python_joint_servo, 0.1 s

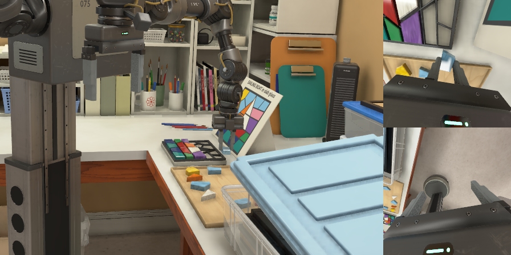R joints 133 39 -128 102 -75 30 146, 512 -348 468, 0 0 -100, 0 -100 0, 110. L joints 22 93 -87 105 -25 -10 49, 173 611 78, 0 0 -100, 72 69 0, 30. Torso joints 881. Base. Camera 1233 -1107 673, -56 79 -25, 81 59 5
right.servo_j([2.329, 0.684, -2.239, 1.785, -1.314, 0.522, 2.544])
right.gripper.move(0.110)
left.servo_j([0.378, 1.630, -1.510, 1.825, -0.443, -0.170, 0.848])
left.gripper.move(0.030)
torso.move(0.881)
base.move(0.000, 0.000, 0.000)

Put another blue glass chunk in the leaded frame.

right.servo_j([2.328, 0.683, -2.240, 1.783, -1.314, 0.522, 2.543])
left.servo_j([0.306, 1.659, -1.598, 1.791, -0.279, -0.124, 0.953])
left.gripper.move(0.000)
